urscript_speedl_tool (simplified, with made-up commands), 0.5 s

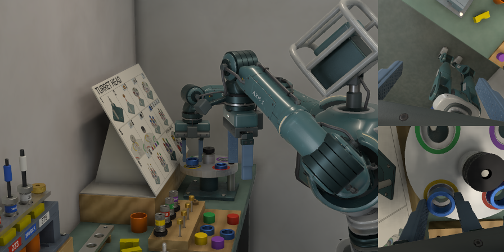R 5 559 1914, -1 100 0, 100 1 0, 39. L 102 377 1234, 0 100 0, -16 0 99, 110. Base. Camera 1670, 0 23 97, 100 1 0

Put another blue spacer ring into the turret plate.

right: speedl(in_tool([0.002, 0.001, 0.025, 0.00, 0.00, 0.00]), a=5)
right: rq_move(184)
left: speedl(in_tool([0.000, 0.000, 0.000, 0.00, 0.00, 0.00]), a=5)
left: rq_move(0)
set_base([0.000, 0.000, 0.000])
